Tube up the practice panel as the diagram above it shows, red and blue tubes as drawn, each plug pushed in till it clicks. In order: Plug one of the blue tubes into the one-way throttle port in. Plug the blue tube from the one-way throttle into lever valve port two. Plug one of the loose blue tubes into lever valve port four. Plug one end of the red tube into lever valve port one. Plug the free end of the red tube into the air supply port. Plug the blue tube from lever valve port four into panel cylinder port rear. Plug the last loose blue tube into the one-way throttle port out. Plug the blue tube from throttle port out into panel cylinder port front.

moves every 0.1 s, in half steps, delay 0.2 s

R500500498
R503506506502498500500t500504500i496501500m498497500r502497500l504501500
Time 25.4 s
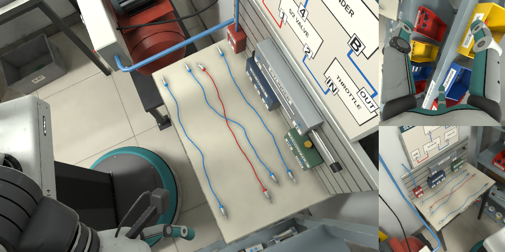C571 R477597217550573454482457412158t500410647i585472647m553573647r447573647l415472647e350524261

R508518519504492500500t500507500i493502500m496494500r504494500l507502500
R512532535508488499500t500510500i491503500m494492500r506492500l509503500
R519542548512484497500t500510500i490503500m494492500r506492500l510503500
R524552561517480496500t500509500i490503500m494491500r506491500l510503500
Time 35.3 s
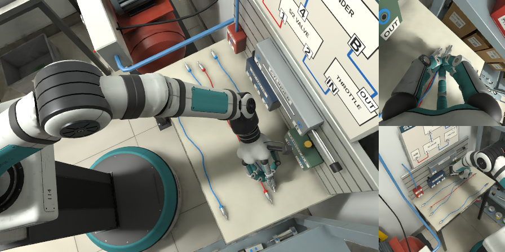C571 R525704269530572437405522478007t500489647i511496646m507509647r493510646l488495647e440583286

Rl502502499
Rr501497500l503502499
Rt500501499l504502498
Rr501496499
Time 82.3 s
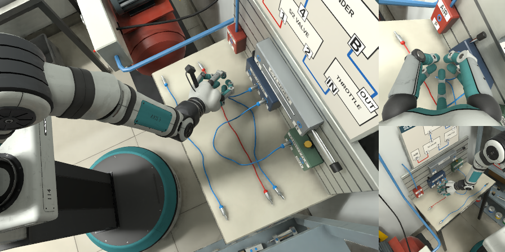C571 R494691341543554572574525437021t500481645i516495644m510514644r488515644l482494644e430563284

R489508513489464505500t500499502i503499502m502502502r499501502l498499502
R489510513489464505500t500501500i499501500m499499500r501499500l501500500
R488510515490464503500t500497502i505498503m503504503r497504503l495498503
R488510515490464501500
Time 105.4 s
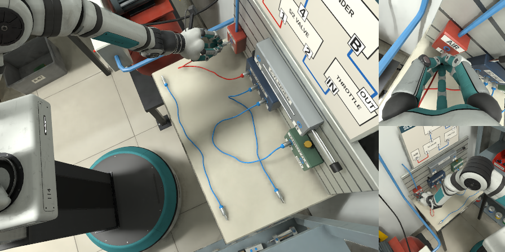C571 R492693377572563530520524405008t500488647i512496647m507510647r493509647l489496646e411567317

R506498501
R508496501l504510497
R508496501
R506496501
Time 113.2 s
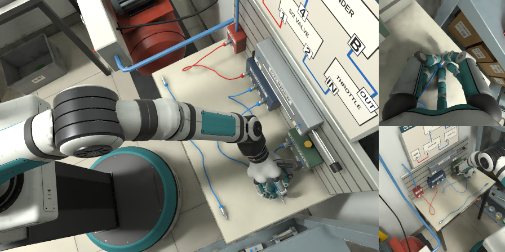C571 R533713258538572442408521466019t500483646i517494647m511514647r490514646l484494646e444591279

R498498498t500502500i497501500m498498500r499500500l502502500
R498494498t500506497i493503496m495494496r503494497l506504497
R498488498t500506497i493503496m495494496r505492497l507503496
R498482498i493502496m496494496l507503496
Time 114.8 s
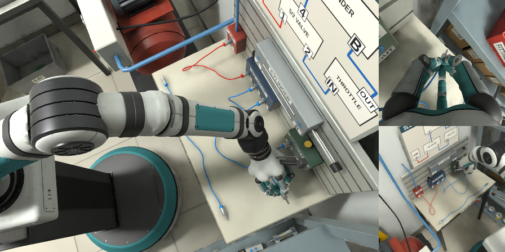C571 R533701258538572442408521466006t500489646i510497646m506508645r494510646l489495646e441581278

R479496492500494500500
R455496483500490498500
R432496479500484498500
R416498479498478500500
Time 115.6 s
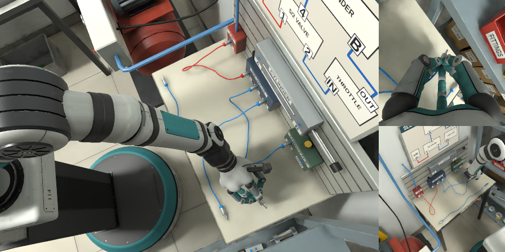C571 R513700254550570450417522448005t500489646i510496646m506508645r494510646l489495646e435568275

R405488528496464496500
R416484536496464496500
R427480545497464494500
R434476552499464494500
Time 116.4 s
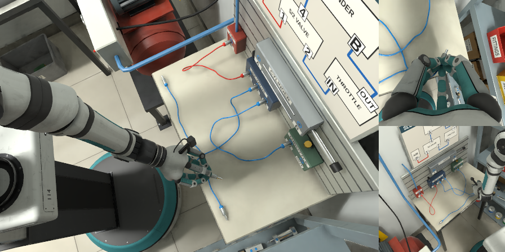C571 R479693272574564480456523413005t500489646i510496646m506508645r494510646l489495646e423552280

R490454581500464496500
R502452583500466496500
R514450584500468496500
R524448585502470498500
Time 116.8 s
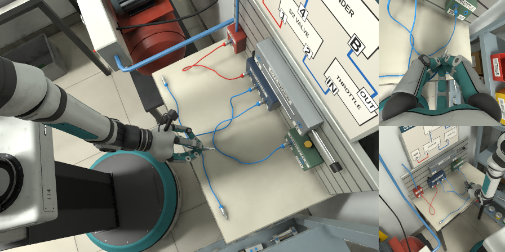C571 R475684290579562500481524405005t500489646i510496646m506508645r493510646l489495646e414545283

R530450581502472500500
R538450578500474500500
R545452575500476500500
R551452572502478500500
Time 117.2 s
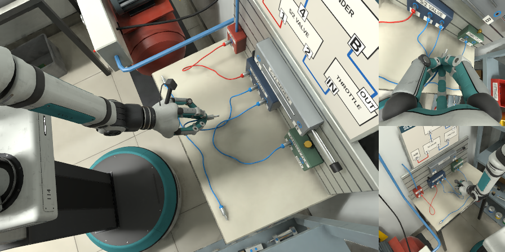C571 R481674308578561517502524403005t500489646i510496646m506508645r493509646l489495646e405539283

R557454568502480500500
R562458565502482500500
R563466557500484500500
R561474548500486500500
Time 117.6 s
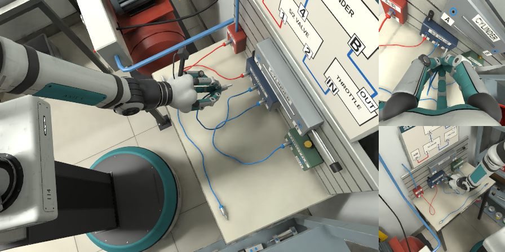C571 R492664325574561529517524405005t500489646i510496646m506508645r493509646l489495646e402537282

R553480536
R540488522502494500500
R525492511
R512496503
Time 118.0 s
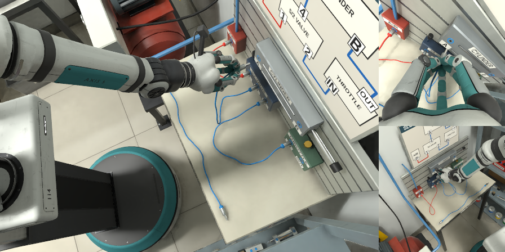C571 R505660335572561534524524406005t500489646i510496646m506508645r493509646l489495646e405539284

R504496500
hold
R498498498
hold
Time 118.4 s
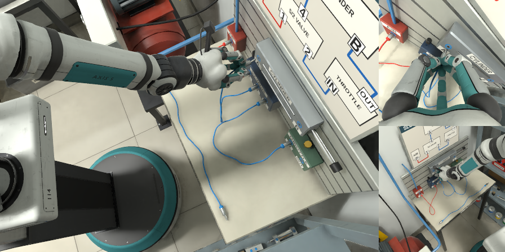C571 R508659336571561536526525407005t500489646i510496646m506508645r493509646l489495646e407541284

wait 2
R500498498
R504498498
R506498499
R506498499
R504498498
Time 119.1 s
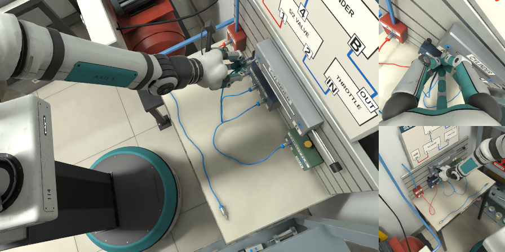C571 R508659337571561536526525407005t500489646i510496646m506508645r493509646l489495646e408541284

R504498500
R504498500
R506498501
R508498501
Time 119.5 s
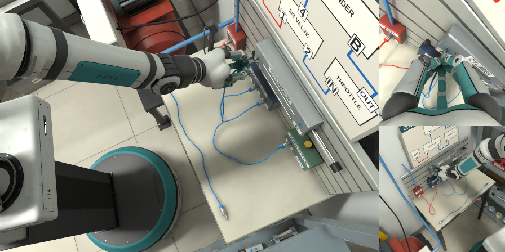C571 R510659337571561536526525407005t500489646i510496646m506508645r493509646l489495646e408542285

R508496501
R506496501
hold
hold
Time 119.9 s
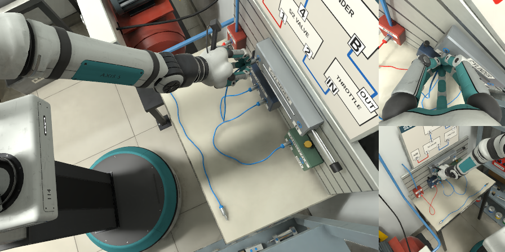C571 R511659338571561536526525407005t500489646i510496646m506508645r493509646l489495646e409542285

hold
R508496505500504500500
R513494509498508502500
R517494510
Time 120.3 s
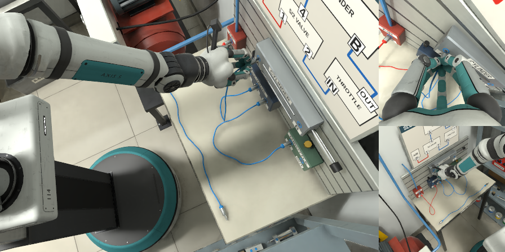C571 R511659338571561535525525406005t500489646i510496646m506508645r493509646l489495646e409543285

R519494508
R521496506
R523496506
R521496506
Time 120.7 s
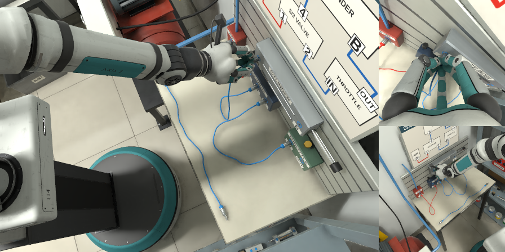C571 R514659339571563532522524405006t500490646i510497645m506508645r493510646l488495646e410543287

R523496508r505494496
R523496508502502496500
R521496506
R512496503
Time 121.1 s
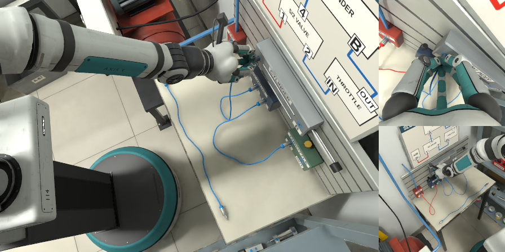C571 R514659340570563532522524405006t500490645i510497645m505508645r492510646l487496646e411544287

R502496498i494502497
R496498496
R491498493
hold
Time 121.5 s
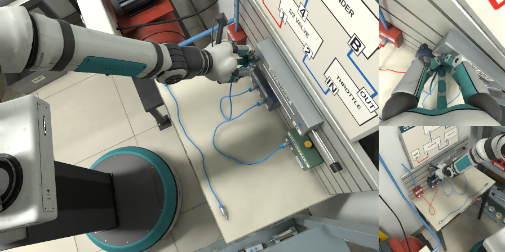C571 R514659339571563532521524405006t500490645i510497645m505508645r493510646l488495646e410544287

hold
R494496495
hold
hold
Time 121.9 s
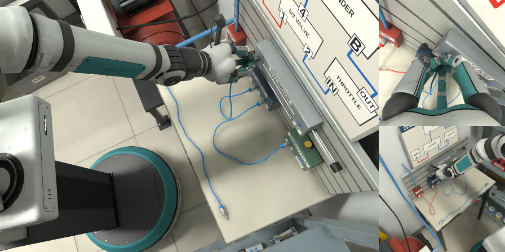C571 R513659339572562532521524405005t500490645i510497646m506508645r493510646l489495646e410543287

R498498496t500500499i499501498m500500499r501498498l502502498
R498498498t500492501i507498500m505507501r496505500l494499500
Rt500486501i513496501m508511501r492510500l488497501
R494496495i512496501m508511501r492510501l487497501
R489492493r493508501
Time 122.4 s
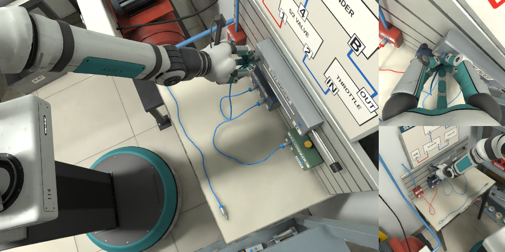C571 R513659339572562532521524405012t500486646i513496645m508511645r492512646l487494646e409543287

R483484490r497503501l495499501
R469470485l499500500
R460464480
R465480470500508500500r501500500
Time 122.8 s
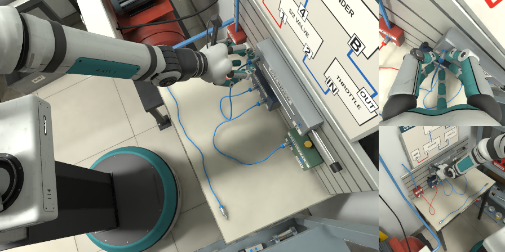C571 R511657338572562532521524405034t500475647i523493646m515520646r485521647l476492647e408542286

R476504459500518500500
R481522448500526498500
R478532435500532496500t500501500i499500500m500499500r501499500l501500500
R475536429501536494500t500503499i497501499m498497499r502496499l504501499
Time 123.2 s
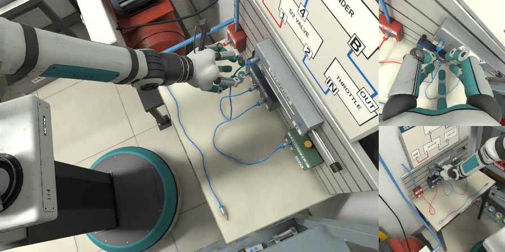C571 R504655331574561526513524404034t500475647i523492646m515521646r485521647l476492647e402537283

R475536429501536494500t500506498i492503497m495494497r505493497l508503497
R477538429501536494500t500501500i499501500m499499500r501499500l502501500
R479542432500536496500t500501499i498501499m499499499r502498499l502501499
R481544432500536498500t500504498i494502497m497495498r504494497l506502497
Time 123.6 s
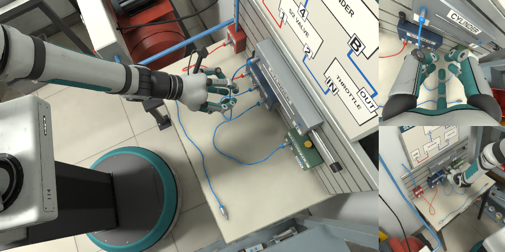C571 R500663316581558507490525404025t500479645i519494645m512517645r488516645l481494645e403538285

R483542432500538500500t500501501i500500501m500500501r500500501l500500501
R483542432500538502500t500499500i500500501m500500501r500499500l500500501
R483542434500536504500t500503499i496501498m497496498r503496498l505501498
R483544432501536506500t500498501i502499501m501502501r499502501l498499501
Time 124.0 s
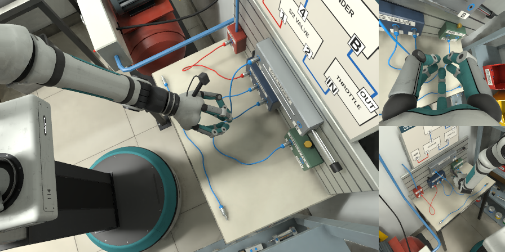C571 R496672301580558485465526410021t500481645i517495644m511515645r490514645l483495645e408543288

R485544432503536506500t500503500i497501499m498497499r502497499l503501499
R485544434503536508500t500505498i494502497m496495497r504495497l506502497
R485542434503534508500t500499500i502499501m501502501r498502501l498500501
R485542434505534509500t500497502i505498503m503503503r496505503l495499503
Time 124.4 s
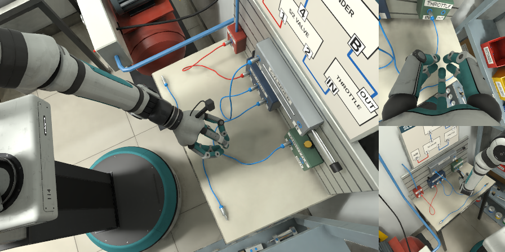C571 R493682286571562466441525423019t500481645i516495645m510515645r491513645l484495645e414548289

R485542434505534509500
R485544434507536507500m502502502l496499502
R485544434507536507500
R486540436506532505500
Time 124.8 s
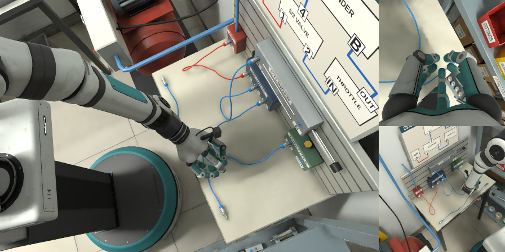C571 R489692272556567452422523441024t500480647i519494647m512516647r488516647l481494647e421553288

R486536440504530504500
R489530451504526504500
R492524463504520502500
R492516475502512500500
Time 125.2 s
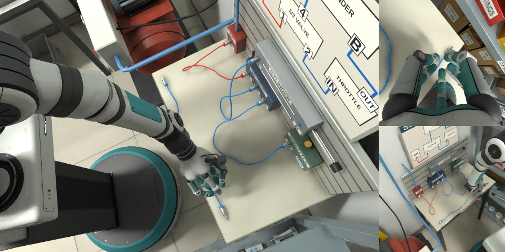C571 R486701259541571443410522463025t500480647i520493647m512516647r488517647l480494647e428559284

R495508485500506500500
R499502492
hold
R498498498
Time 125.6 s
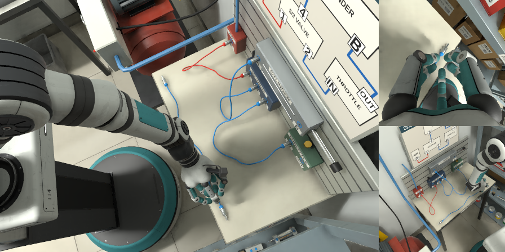C571 R485704254536572440407521470025t500480647i520493647m512516647r488517647l480494647e431563281

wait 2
R508508483
R515516467
R518522462
R516526465
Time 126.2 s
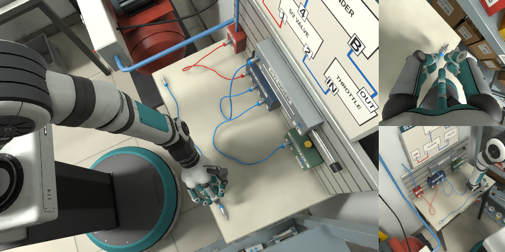C571 R486705253536572440407521470025t500480647i520493647m512516647r488517647l480494647e431563281

R511526475
R506524484
R503514494
R498508498t500503500i498501500m498498500r501498500l502500500
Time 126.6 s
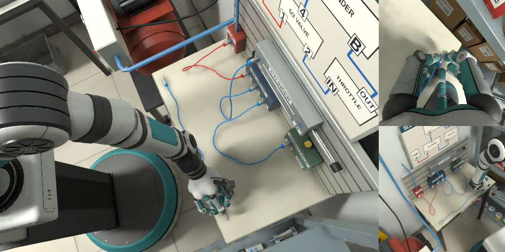C571 R490710246535572440407521470025t500480647i520493647m512516647r488517647l480494647e436568276

R498506500t500506500i495502500m497496500r503495500l505501500
R500506498m497496500
R500504498t500506499i494502499m496495499r502496500l504502500
Rt500505499i494502499m496495499r499500500l504502500
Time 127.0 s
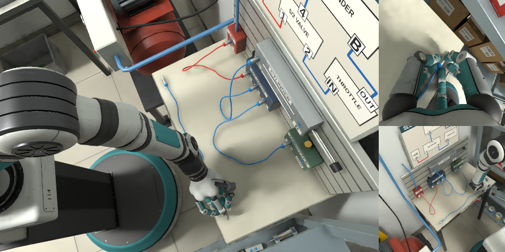C571 R490713246536572440407521470020t500482647i519494647m511515647r490515646l483494646e437571276

R498498498t500503499i495501498m497496498r502496499l503502499
R498494498t500505497i492502496m495494496r504492496l507504496
R498488498t500505497i493502496m496494496r505492496l507503495
R498484498l507503496
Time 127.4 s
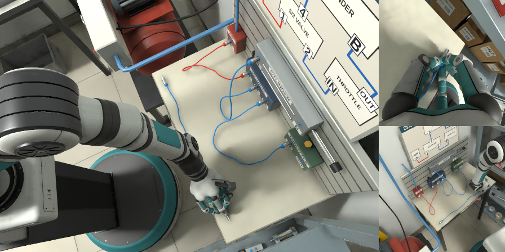C571 R490713246536572440407521470010t500488646i512496646m507510646r492512646l487495647e437571276

R498474498
R498466498t500499501i501500501m501502502r498501501l498501501
R498458498t500499500i499501500m499500500r501498499l501502499
R498458498t500503498i494502497m496495497r504493496l506503496
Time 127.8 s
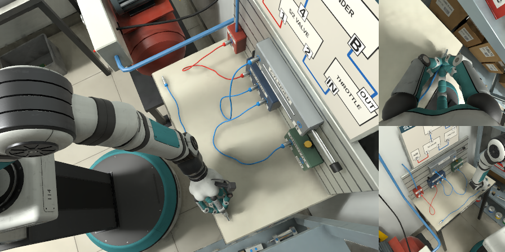C571 R490710246536572440407521470006t500489645i511496645m506508645r494510646l489495646e436568276

R498468498t500500501i499500500m500499500r500499500l501501500
R500480498t500501500i498501499m499498499r501497499l502502499
R500490498t500504498i494502496m496495496r504494496l506504496
Rt500501500i499501500m500500501r500499500l501501500
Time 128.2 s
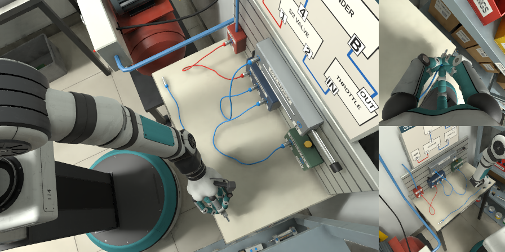C571 R490702246536572441407521470007t500489646i511496646m506508646r493510646l488495646e432562275

Rt500502499i497501499m499498499r502497498l503502498
Rt500505498i493502497m496495497r504493496l507503496
Rm495494495r505492495
Rm496494496l507504496
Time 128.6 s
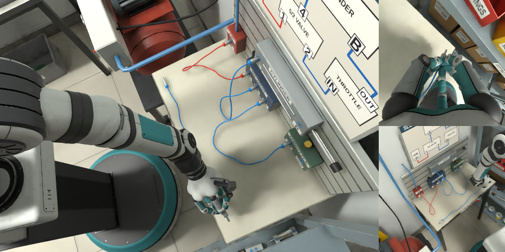C571 R490701246536572440407521470008t500488646i511496647m507509647r493511647l487495647e431561275

hold
R500498500
R506496503500492500500
R515494508500484498500
R525494513498476498500
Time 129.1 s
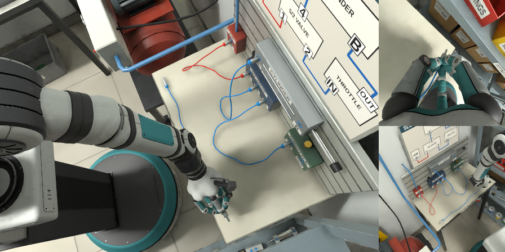C571 R490701246536572440407521470005t500490646i510497646m506508645r493510646l489495646e431561275

R532492517498470498500
R538492520496466496500
R542490520495464493500
R542492520495464493500
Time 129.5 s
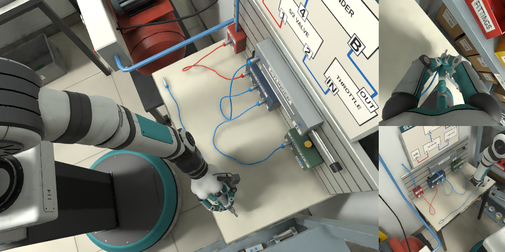C571 R496700249546571446413522455005t500490646i510497646m506508645r493510646l489495646e431561275

R540490520495464493500
R540490518495464491500
R538492518497464490500
R536492518497462490500
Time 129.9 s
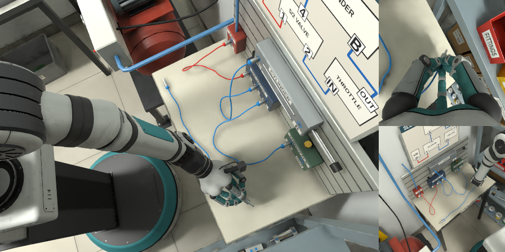C571 R506698254561567458429523433005t500490646i510497646m506508645r493510646l489495646e432561273

R535492516497462492500
R533492515499462492500
R533492513499464494500
R533492513501462494500
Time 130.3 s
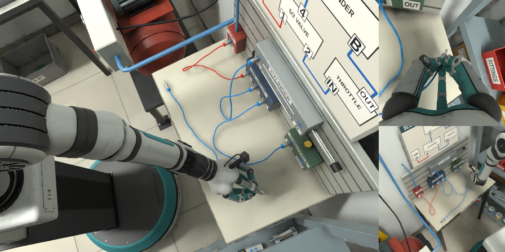C571 R514697259575561474451524416005t500490646i510497646m506508645r493510646l489495646e433562270

R531492513501462494500
R529494513500462496500
R529494513500462498500
R531494513502462500500
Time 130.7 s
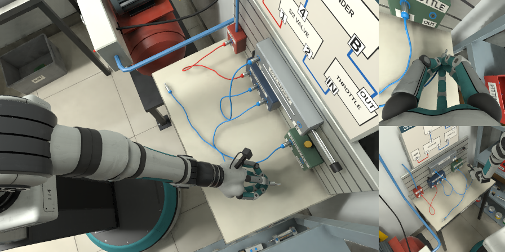C571 R522695263582558495477525406005t500490646i510497646m506508645r493510646l489495646e435564264

R531492513502462502500
R529492511500464502500
R527492511500468502500
R525494511500476502500
